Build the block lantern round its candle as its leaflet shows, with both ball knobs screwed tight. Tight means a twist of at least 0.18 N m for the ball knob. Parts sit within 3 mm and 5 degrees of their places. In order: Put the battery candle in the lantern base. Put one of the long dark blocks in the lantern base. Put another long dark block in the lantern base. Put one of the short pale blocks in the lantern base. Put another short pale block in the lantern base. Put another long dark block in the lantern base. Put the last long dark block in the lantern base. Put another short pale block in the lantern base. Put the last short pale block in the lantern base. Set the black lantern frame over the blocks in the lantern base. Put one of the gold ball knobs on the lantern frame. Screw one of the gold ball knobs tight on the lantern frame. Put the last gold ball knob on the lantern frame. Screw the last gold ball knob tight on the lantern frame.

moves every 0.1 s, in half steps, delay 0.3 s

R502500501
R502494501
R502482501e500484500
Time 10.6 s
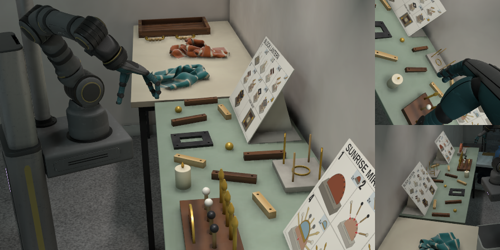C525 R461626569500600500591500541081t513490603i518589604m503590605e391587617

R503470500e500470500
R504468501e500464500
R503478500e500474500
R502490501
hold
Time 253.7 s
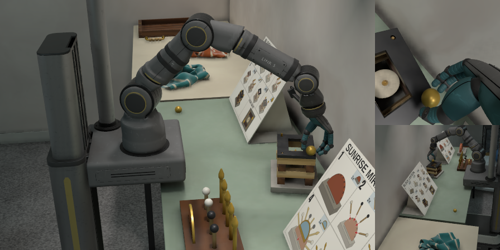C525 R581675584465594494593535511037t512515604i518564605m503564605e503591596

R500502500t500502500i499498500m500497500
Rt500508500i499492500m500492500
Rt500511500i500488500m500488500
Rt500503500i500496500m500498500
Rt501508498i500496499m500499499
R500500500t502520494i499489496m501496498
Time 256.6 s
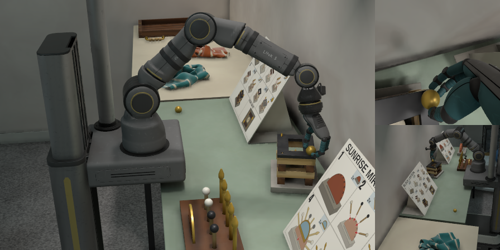C525 R582675584481594530548535420021t502522603i520555605m502555605e505592609

Rt506497501i498503500
Rt504500501i499500501
hold
hold
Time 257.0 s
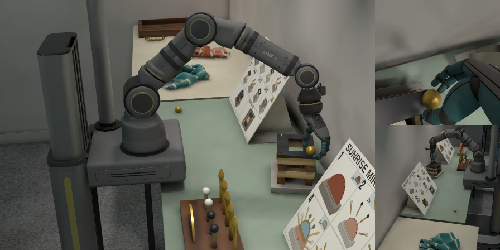C525 R582675584481594530548535420036t507515604i519563605m503563605e505592609

R500486500
R499468502500498500500t500499500i500502500m500502501
R490442515498492499500
R477426538498482499500
R454440576497466497500
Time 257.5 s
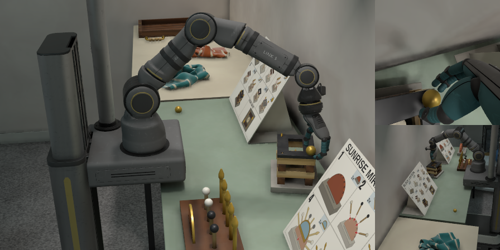C525 R582674584481594530548535420039t512514605i518564606m503565605e505592609

R431464609495450496500
R418488632494440495500
R412496640494434495500
R410500641495434493500
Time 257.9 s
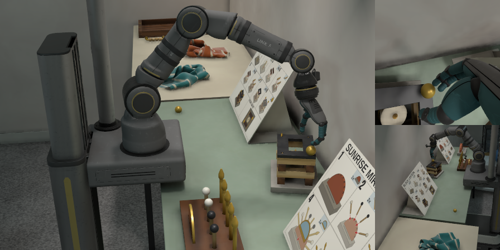C525 R579665587480594528553534423041t512513605i518566606m503567606e498586610

R410500641495434493500
R410500641496436492500
R412500640498434493500
R410500638501434493500
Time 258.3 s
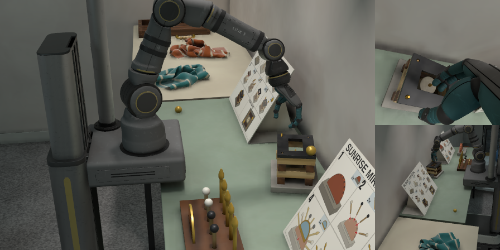C525 R563663612475596514581528449041t512513605i518566606m503567606e481577612

R410498638501434493500
R410498638501436493500
R410498641502436491500
R409500640504436493500
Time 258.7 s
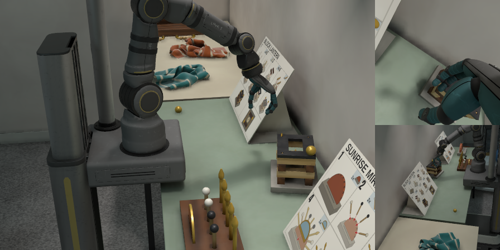C525 R548663636477597503596523483041t512513605i518566606m503567606e469574610

R410500638504434493500
R410500638505434494500
R412500640505434494500
R412500640508434494500
